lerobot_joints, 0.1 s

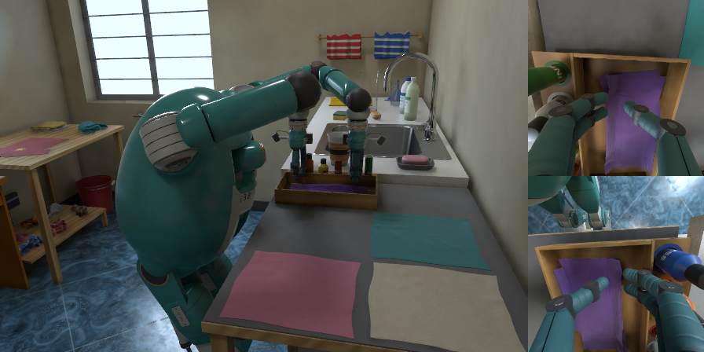R joints 131 -3 -84 83 109 -76 17, 230 232 63, 0 -3 -100, -5 100 -3, 20, tips 0 -19 145, 12 18 146, -12 18 146. L joints 98 81 -79 121 -81 77 -26, 413 235 65, 1 -6 -100, 5 -100 6, 21, tips 0 20 146, 12 -18 147, -12 -18 146. Torso joints 452. Base. Camera 516 -1000 524, -29 89 -35, 95 30 -4
{"right_j1.pos": 130.7, "right_j2.pos": -3.4, "right_j3.pos": -84.1, "right_j4.pos": 82.9, "right_j5.pos": 109.3, "right_j6.pos": -75.6, "right_j7.pos": 16.9, "right_grip.pos": 16, "right_thumb_x.pos": 0.0, "right_thumb_y.pos": -19.3, "right_thumb_z.pos": 145.3, "right_index_x.pos": 11.5, "right_index_y.pos": 17.7, "right_index_z.pos": 146.2, "right_middle_x.pos": -11.5, "right_middle_y.pos": 18.4, "right_middle_z.pos": 146.3, "left_j1.pos": 98.1, "left_j2.pos": 81.3, "left_j3.pos": -79.3, "left_j4.pos": 121.3, "left_j5.pos": -81.3, "left_j6.pos": 77.4, "left_j7.pos": -26.0, "left_grip.pos": 16, "left_thumb_x.pos": 0.0, "left_thumb_y.pos": 19.6, "left_thumb_z.pos": 145.7, "left_index_x.pos": 11.5, "left_index_y.pos": -18.2, "left_index_z.pos": 146.6, "left_middle_x.pos": -11.5, "left_middle_y.pos": -18.3, "left_middle_z.pos": 146.3, "t1.pos": 451.9, "forward.pos": 0.0, "left.pos": 0.0, "turn_left.pos": 0.0}

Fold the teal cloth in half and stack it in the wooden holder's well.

{"right_j1.pos": 131.8, "right_j2.pos": -0.8, "right_j3.pos": -82.2, "right_j4.pos": 84.9, "right_j5.pos": 110.2, "right_j6.pos": -76.4, "right_j7.pos": 17.2, "right_grip.pos": 16, "right_thumb_x.pos": 0.0, "right_thumb_y.pos": -19.1, "right_thumb_z.pos": 145.4, "right_index_x.pos": 11.5, "right_index_y.pos": 17.6, "right_index_z.pos": 146.3, "right_middle_x.pos": -11.5, "right_middle_y.pos": 19.0, "right_middle_z.pos": 146.5, "left_j1.pos": 101.2, "left_j2.pos": 79.9, "left_j3.pos": -78.4, "left_j4.pos": 120.7, "left_j5.pos": -79.6, "left_j6.pos": 82.0, "left_j7.pos": -24.3, "left_grip.pos": 17, "left_thumb_x.pos": 0.0, "left_thumb_y.pos": 19.5, "left_thumb_z.pos": 145.7, "left_index_x.pos": 11.5, "left_index_y.pos": -18.9, "left_index_z.pos": 146.6, "left_middle_x.pos": -11.5, "left_middle_y.pos": -18.1, "left_middle_z.pos": 146.3, "t1.pos": 451.6, "forward.pos": 0.0, "left.pos": 0.0, "turn_left.pos": 0.0}
